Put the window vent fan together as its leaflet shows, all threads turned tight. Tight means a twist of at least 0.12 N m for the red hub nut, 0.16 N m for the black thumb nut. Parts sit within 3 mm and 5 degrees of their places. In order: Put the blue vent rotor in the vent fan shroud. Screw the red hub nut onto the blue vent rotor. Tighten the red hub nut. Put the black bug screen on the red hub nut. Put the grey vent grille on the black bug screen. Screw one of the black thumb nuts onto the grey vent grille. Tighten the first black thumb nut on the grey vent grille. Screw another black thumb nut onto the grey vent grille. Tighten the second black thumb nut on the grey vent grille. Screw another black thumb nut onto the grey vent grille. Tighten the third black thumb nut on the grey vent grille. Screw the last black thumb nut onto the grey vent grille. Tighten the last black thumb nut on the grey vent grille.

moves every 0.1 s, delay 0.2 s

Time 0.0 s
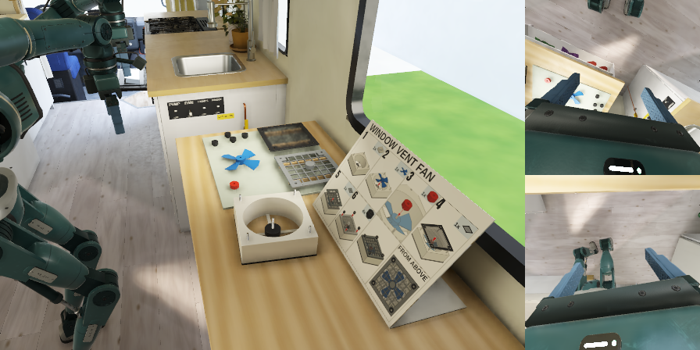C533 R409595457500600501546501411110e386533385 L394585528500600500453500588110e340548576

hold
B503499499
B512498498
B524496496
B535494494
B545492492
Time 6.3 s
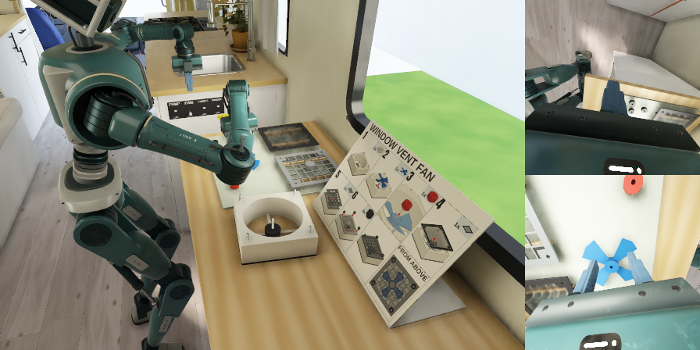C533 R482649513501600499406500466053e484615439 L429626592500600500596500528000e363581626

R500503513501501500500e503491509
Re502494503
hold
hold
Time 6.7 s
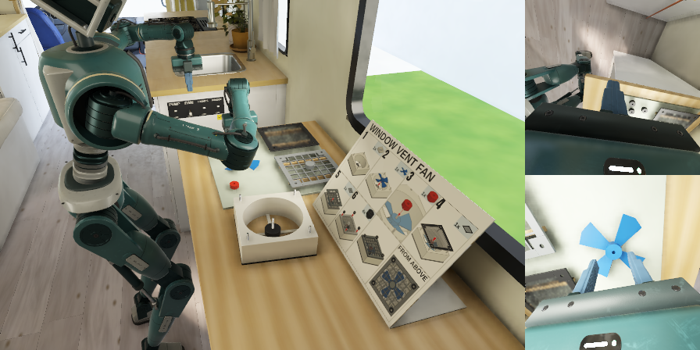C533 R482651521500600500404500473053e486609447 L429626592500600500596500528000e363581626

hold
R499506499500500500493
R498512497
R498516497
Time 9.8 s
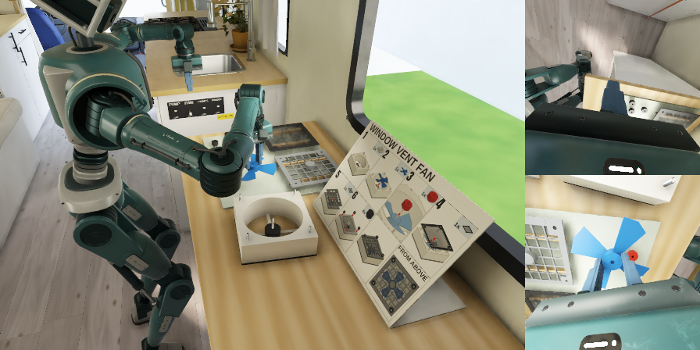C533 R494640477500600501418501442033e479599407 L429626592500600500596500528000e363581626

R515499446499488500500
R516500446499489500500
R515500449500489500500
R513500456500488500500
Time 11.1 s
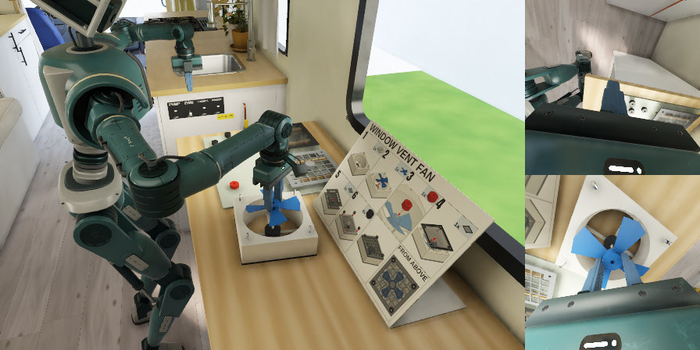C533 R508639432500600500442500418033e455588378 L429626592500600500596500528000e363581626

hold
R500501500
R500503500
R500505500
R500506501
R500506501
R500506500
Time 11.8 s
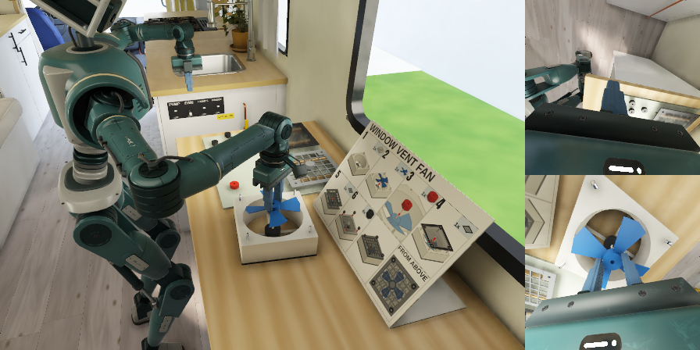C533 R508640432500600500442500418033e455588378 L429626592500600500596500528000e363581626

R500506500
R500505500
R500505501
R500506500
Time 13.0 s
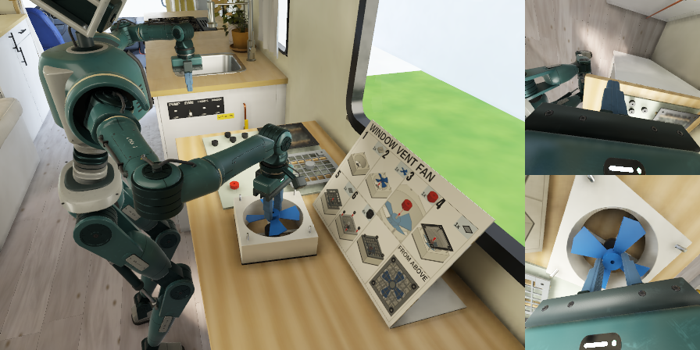C533 R508648432500600500442500419033e455590378 L429626592500600500596500528000e363581626

R500506501
R500506500
R499506500
R500505500
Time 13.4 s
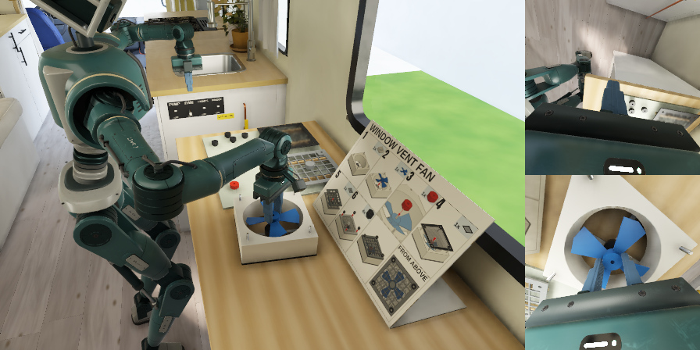C533 R508651433500600500442500419033e456590379 L429626592500600500596500528000e363581626

R500505500
R500506500
R500506500
R500506500
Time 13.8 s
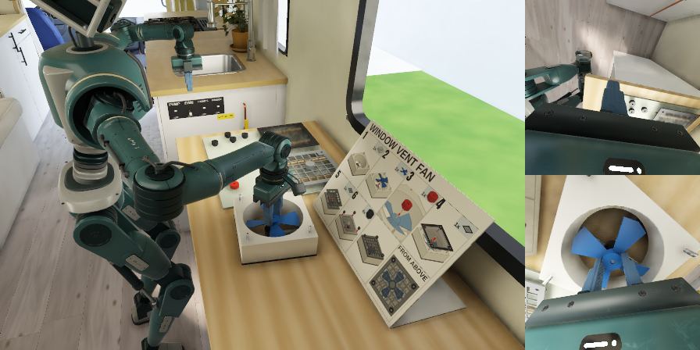C533 R508653433500600500442500419033e456591379 L429626592500600500596500528000e363581626

R500505500
R500505500
hold
R499501500
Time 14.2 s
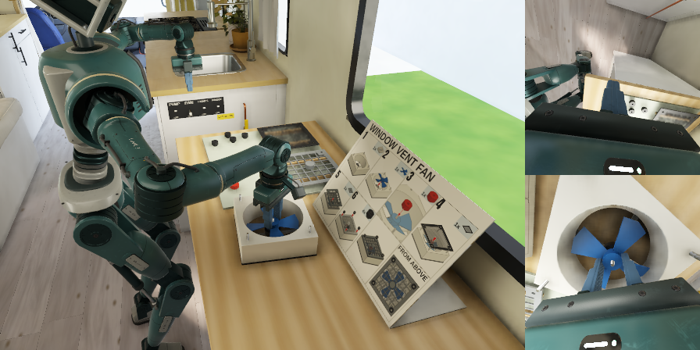C533 R508656433500600500442500419033e456591379 L429626592500600500596500528000e363581626

hold
R500500500
hold
R500501500500500500515
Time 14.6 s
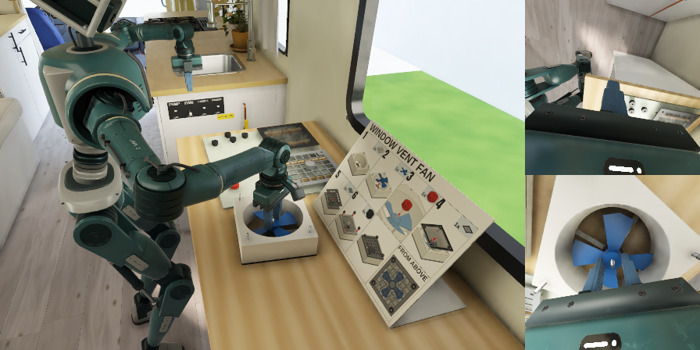C533 R508656433500600500442500419031e456591379 L429626592500600500596500528000e363581626

hold
R500500500
hold
R500498500
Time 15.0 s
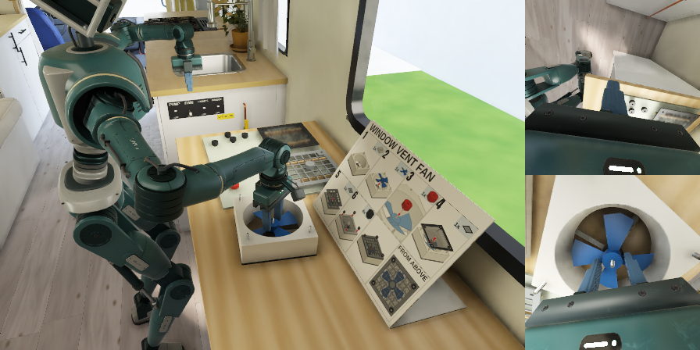C533 R508657433500600500442500419045e456591379 L429626592500600500596500528000e363581626

R500491500
R500481501500499500500
R498471506500490500500
R493466513500480501500
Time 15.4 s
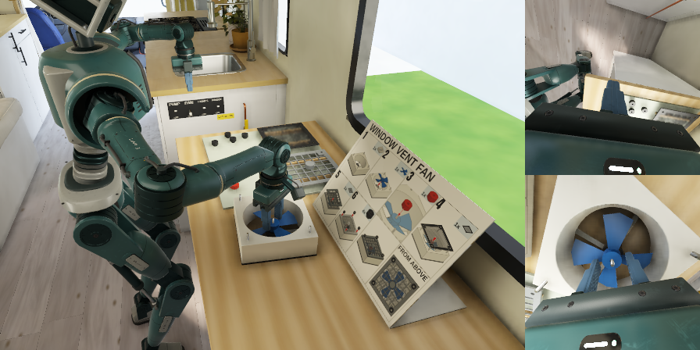C533 R508655433500600500442500419046e456591379 L429626592500600500596500528000e363581626

R484474527500475501500
R477486540500475500500
R473495547500475500500
R472499549500474501500e524509521
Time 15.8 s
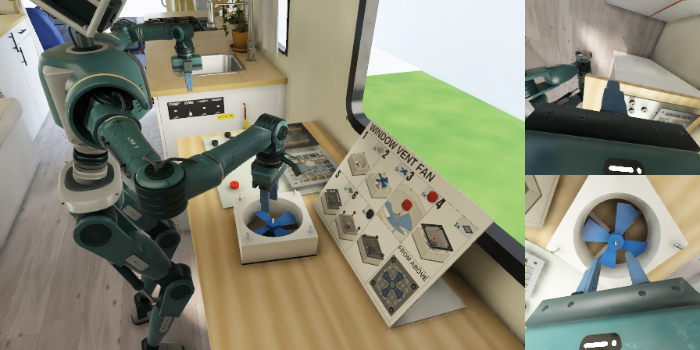C533 R504643439500600500464500407046e457590380 L429626592500600500596500528000e363581626

R472503549501474501500
R473507547501475500500
R474513543500475500500
R477518538500475501500
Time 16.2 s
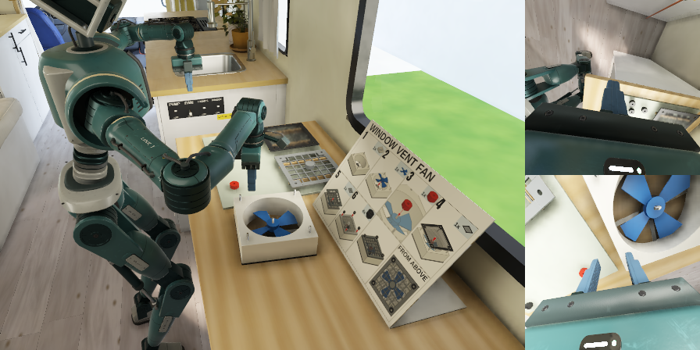C533 R492642459500600500501500400046e467594389 L429626592500600500596500528000e363581626

R482519532500475501500
R485517526500476500500
R489513518501485500500
R492509513
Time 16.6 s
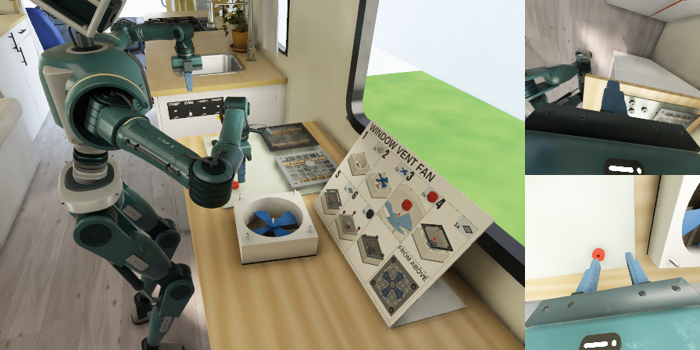C533 R482649476499600500539500408046e476601401 L429626592500600500596500528000e363581626

R496505507
hold
hold
hold
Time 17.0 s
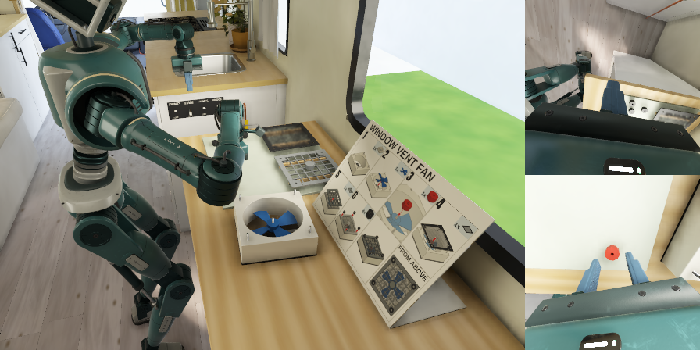C533 R479653482499600500551500414046e478605407 L429626592500600500596500528000e363581626

hold
R500506500500500500493
R500513500
R500516499
R500516499
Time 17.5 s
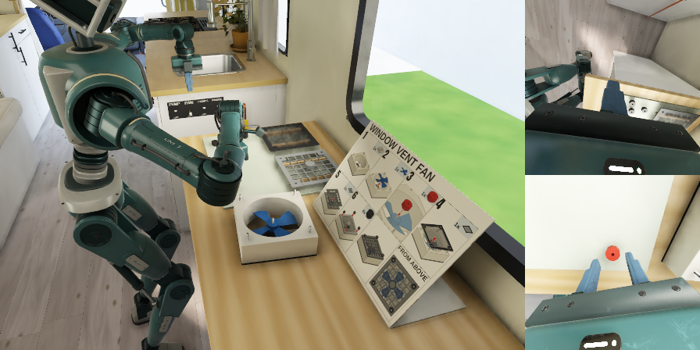C533 R479654482499600500550501414043e478605407 L429626592500600500596500528000e363581626

R500513500500500499500
R500509500
R500505500
hold
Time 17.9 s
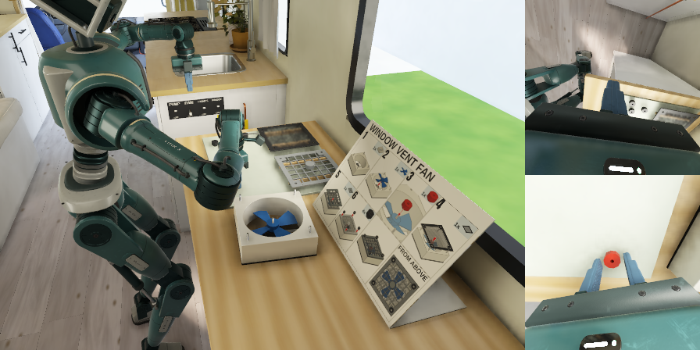C533 R479660482499600500550500414039e477607406 L429626592500600500596500528000e363581626

hold
R500499500500500500483
hold
hold
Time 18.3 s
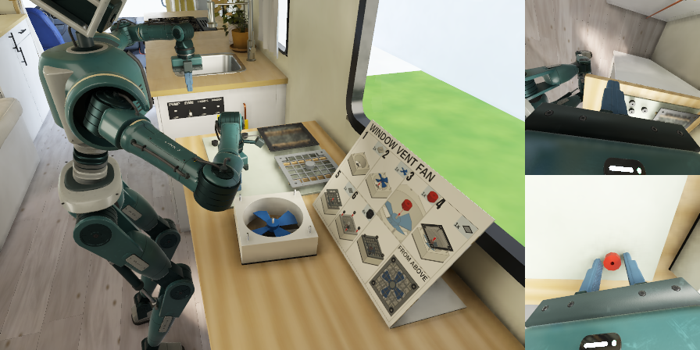C533 R479662482500600500550500414039e477608406 L429626592500600500596500528000e363581626

hold
hold
hold
R500491500500500500490
R501481498
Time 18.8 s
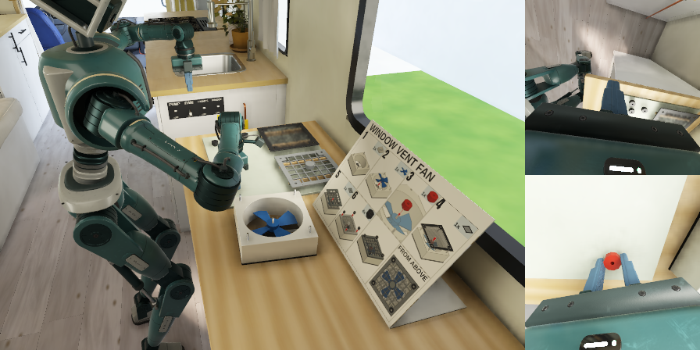C533 R479661482500600500550500414029e477608406 L429626592500600500596500528000e363581626

R506472491
R511467482
R517467470499499500500
R522471461
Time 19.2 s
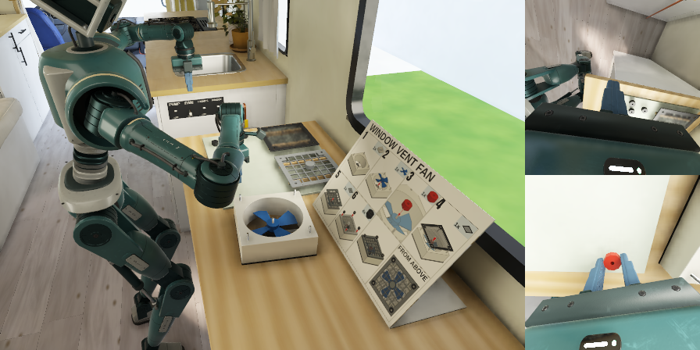C533 R480654480500600500550500414029e477605405 L429626592500600500596500528000e363581626

R526478456
R527485454
R528492452
R528497452
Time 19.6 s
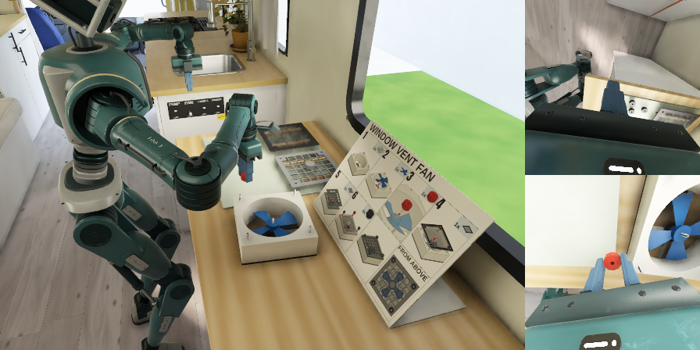C533 R490641462500600500551500414029e470596392 L429626592500600500596500528000e363581626

R527500454499499500500
R525502458
R520507465
R515512474
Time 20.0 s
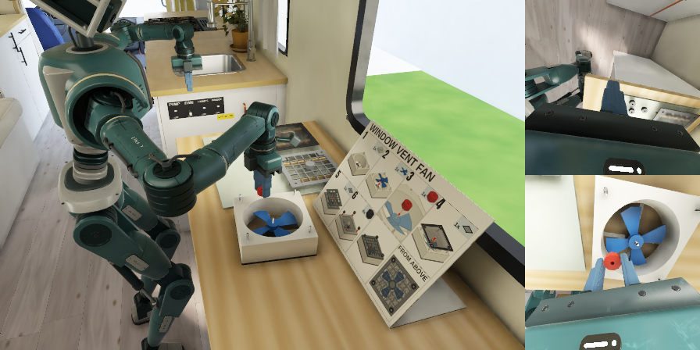C533 R502640442500600500552500415029e460590382 L429626592500600500596500528000e363581626

R508515485500499500500
R503515494
R501509499
R500503500
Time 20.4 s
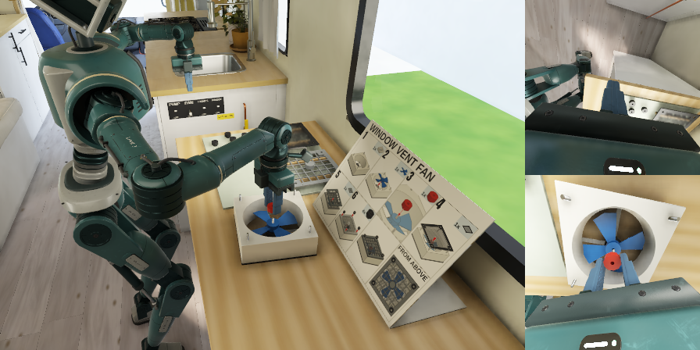C533 R507644433500600500552500415029e456589378 L429626592500600500596500528000e363581626

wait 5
R500501500
R500504500
R500506500
R500506500
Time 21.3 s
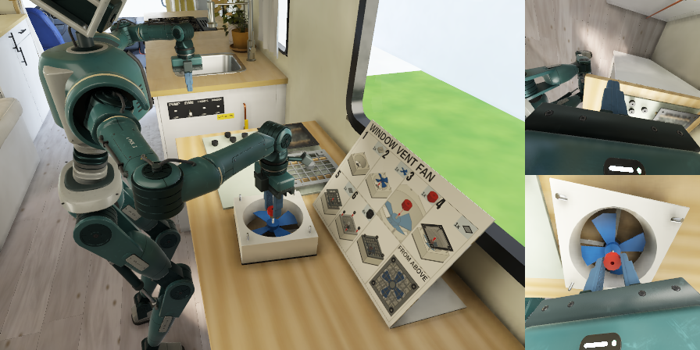C533 R508646433500600500553500415029e455589378 L429626592500600500596500528000e363581626

R500505500
R500506500
R500506500
R499507500
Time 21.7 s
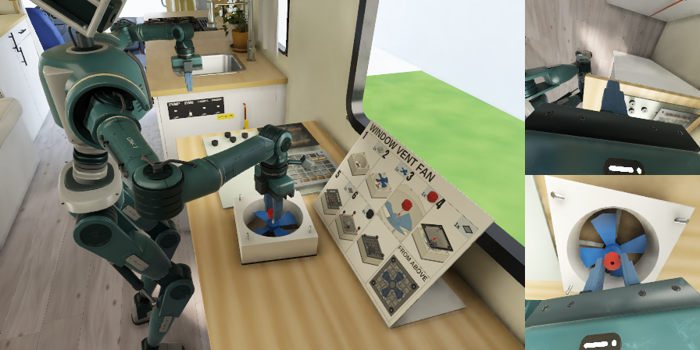C533 R508649433500600500553500415029e456590378 L429626592500600500596500528000e363581626

R500506500
R500505500
R500504500
hold
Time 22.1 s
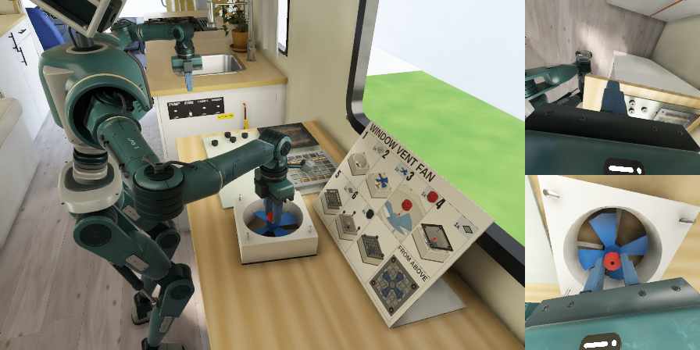C533 R508651432500600500553500415029e455590379 L429626592500600500596500528000e363581626

hold
R500501501500524500500
R500501501500548499500
R500501501500557499500
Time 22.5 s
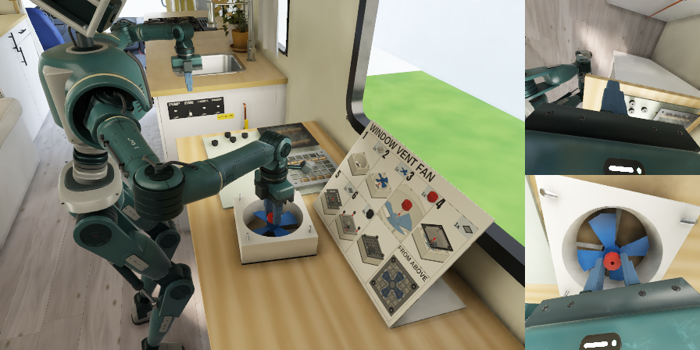C533 R508652432500600500553500415029e456591379 L429626592500600500596500528000e363581626

R500501501499558499500
R500501501499559499500e502498501
R500501501500558499500
R500501501500558499500
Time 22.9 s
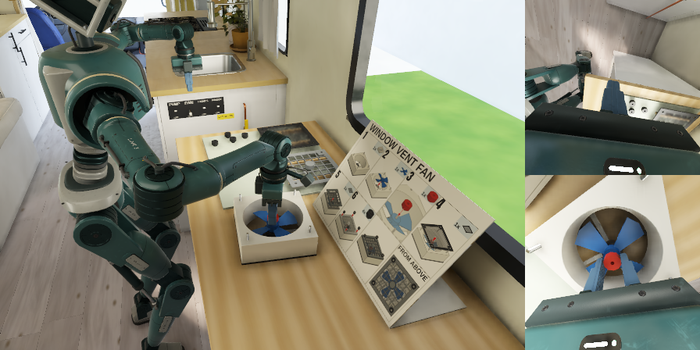C533 R508652432500600500479500402029e456591379 L429626592500600500596500528000e363581626

R500501500500559499500
R500502500500558499500
R500502500500558499500
R500502500500558499500
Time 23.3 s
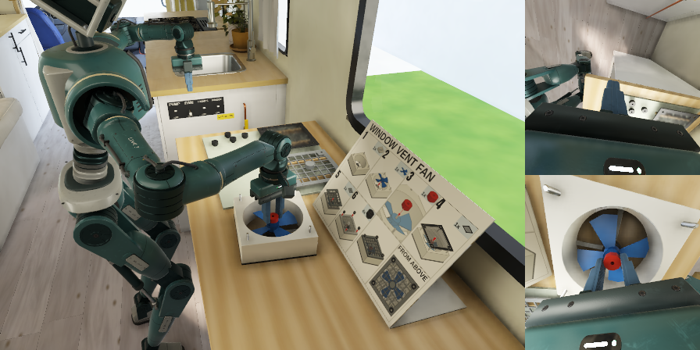C533 R508652433500600500412500453029e456590379 L429626592500600500596500528000e363581626

R500502500500558499500
R500502500500558499500
R500502500500558499500
R499502500499559499500
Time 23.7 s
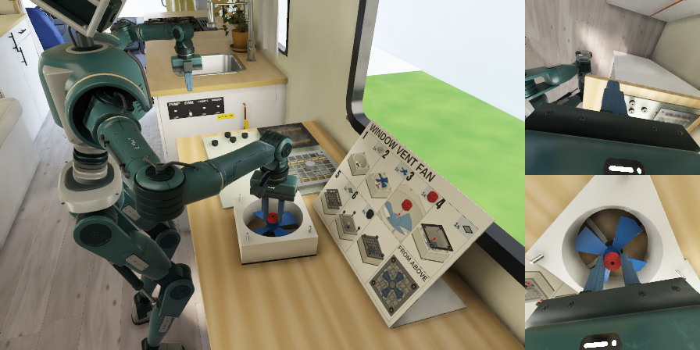C533 R508652433500600500407500537029e456591379 L429626592500600500596500528000e363581626

R499502500499559499500
R499502500499558499500e500496499
R499501500499558499500
R499501500499557499500
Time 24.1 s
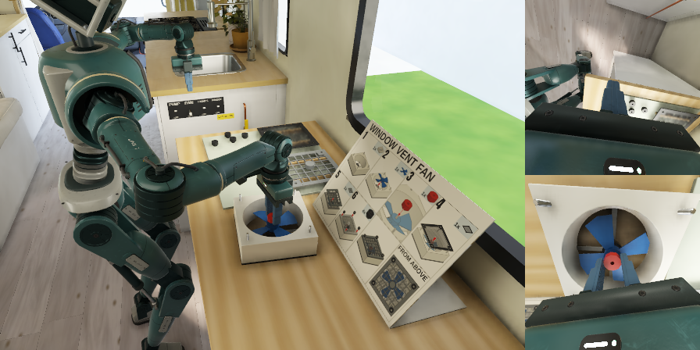C533 R508652432500600500467500595029e456591379 L429626592500600500596500528000e363581626

R499502500499558499500
R499502500499558500500
R499502501500558500500
R499502501500558500500
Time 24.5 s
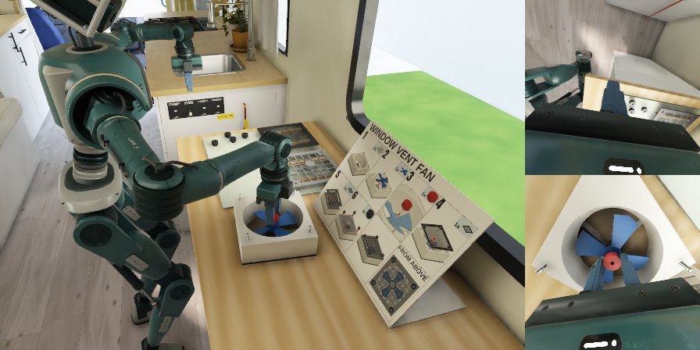C533 R508652432500600500551500586029e456590379 L429626592500600500596500528000e363581626

R499502501500558500500
R499502501500558499500
R499502501500555499500
R499502501500540499500
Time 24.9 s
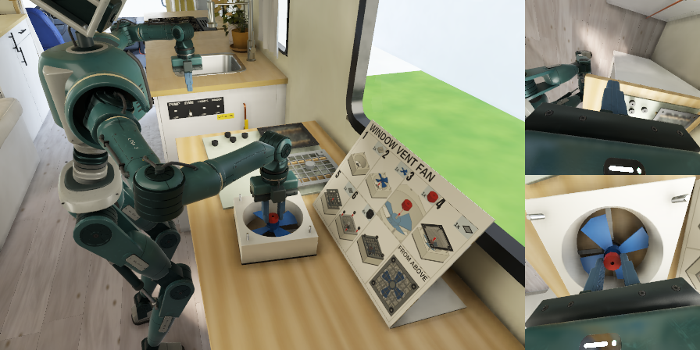C533 R508652432500600500598500518029e456591379 L429626592500600500596500528000e363581626

R500501501500522500510
R500501501500509500500
R500501500
hold
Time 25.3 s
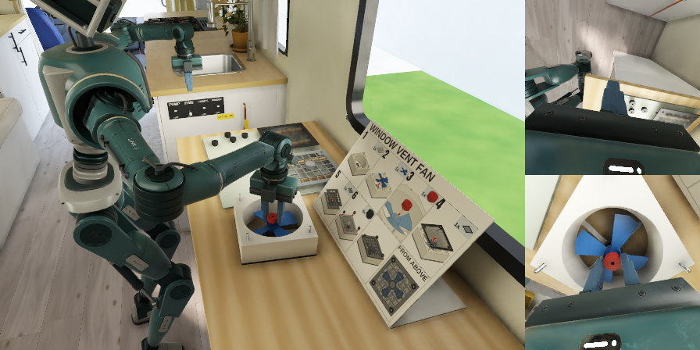C533 R508652433500600500591500459034e456591379 L429626592500600500596500528000e363581626

hold
hold
R500500500500475500500
R500500500500450500500
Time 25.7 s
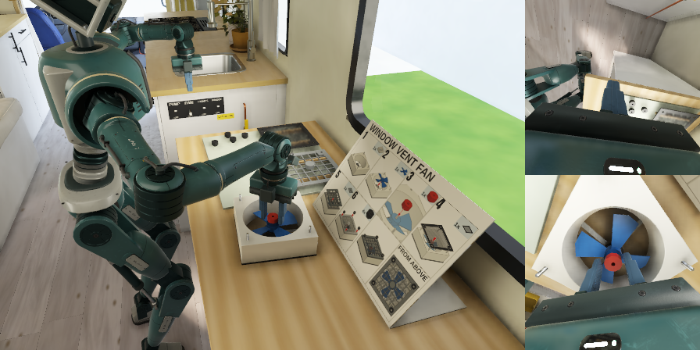C533 R508653433500600500590500457039e456591379 L429626592500600500596500528000e363581626

R500499500500441501500
R501499500500440501500
R501500500500439501500
R500501500500440501500
